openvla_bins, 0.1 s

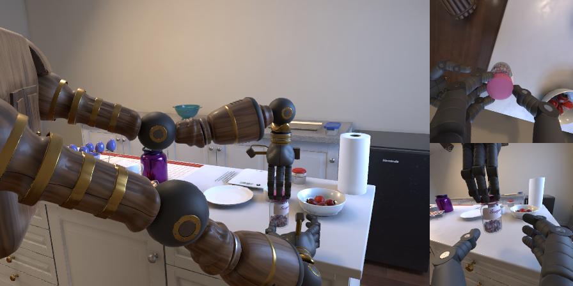R 205 222 917, 12 -25 96, 99 0 -13, 75, tips 0 -48 145, 23 45 147, 0 46 147, -23 46 147. L 188 141 994, 2 98 21, 22 -21 95, 40, tips 0 26 145, 23 -22 146, 0 -31 147, -23 -18 144. Camera 540, -3 -97 -24

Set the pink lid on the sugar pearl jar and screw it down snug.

128 128 128 128 128 128 153 128 128 128 128 128 128 128 128 128 128 128 128 119 127 143 128 125 127 50 128 128 128 128 128 128 128 128 128 128 128 128
